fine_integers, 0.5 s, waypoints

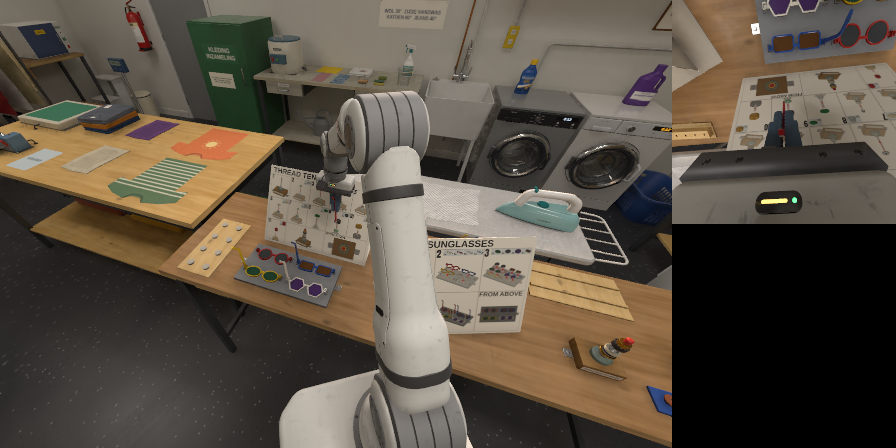R 642 -14 1081, 0 0 -100, 54 84 0, 3. Base. Head -13 44. Camera 4 132 1637, 70 -16 -69, -22 -97 0
64223,-1418,108079,8828,30124,-63,305,0,0,0,-2260,7674

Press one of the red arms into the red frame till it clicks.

68629,17868,101812,8718,30258,65,5,13,0,-3,-2261,7674
